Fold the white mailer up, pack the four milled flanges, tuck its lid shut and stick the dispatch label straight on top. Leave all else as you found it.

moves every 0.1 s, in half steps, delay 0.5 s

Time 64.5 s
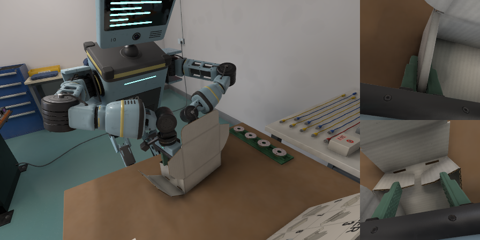C528 R480629390499600502436498577064e407555376 L522641420538583459427499432010e554569492

R493520490 L507518495
R491502489
R489478490500496500500 L507516495
R489448494504478494500
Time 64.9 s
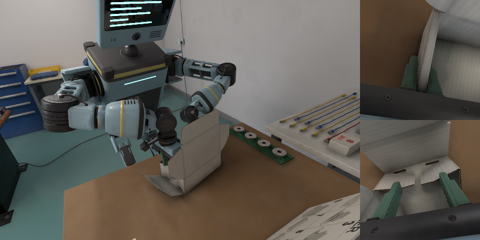C528 R480629390499600502436498577063e407555376 L522642420537583459427499432010e554569492

R488428497508458488460
R479424492511448484460 L507516495495498493500
R471426484510446483460
R459440468509446481473e427490493
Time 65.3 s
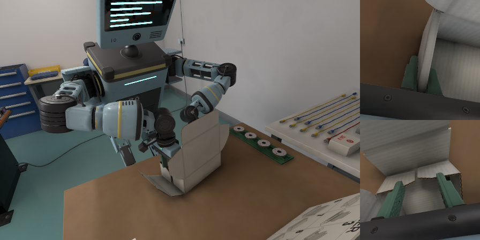C528 R478628388498600502436497577053e406555375 L522642420538583459427500432009e554569492

R450460452506446480500e417502495
R444480442506448478500e416516498
R442496438504448479500e420522503 Le494506492
R442506434503448477500e430526505
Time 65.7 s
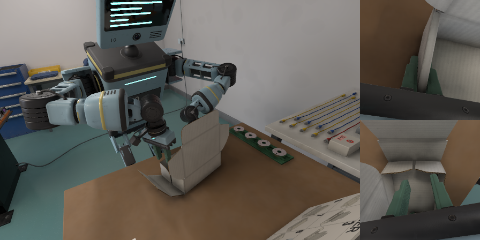C528 R475615388506600507418500558034e397550374 L522642420538583459427500432009e554569492

R445510435500448476500e438524508
R454530440499450474500
R466550447499450472500
R483572462496450471500
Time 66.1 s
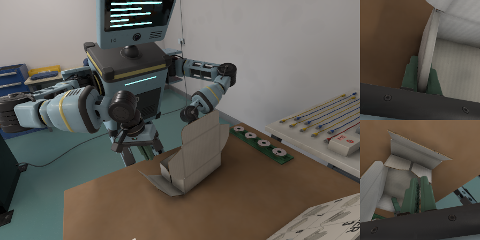C528 R463605377518597518403515517004e379550373 L522642420538583459427500432009e555569492

R500580476493450470500
R508578488493452468500
R510564493493456470500
R507538495494474481500
